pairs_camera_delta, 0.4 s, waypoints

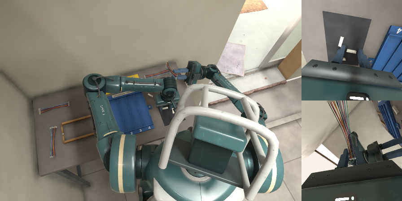R 115 -124 1044, -92 11 -39, -13 83 54, 21. L 75 38 1105, -1 47 88, -97 19 -12, 39. Base. Camera 1812, 1 -46 -89

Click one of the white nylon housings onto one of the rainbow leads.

R: position x=+0 y=+0 z=+0 grip=-21 | L: position x=+0 y=+1 z=+1 grip=-38 | base forward=+0 left=+0 turn_left=+0.0
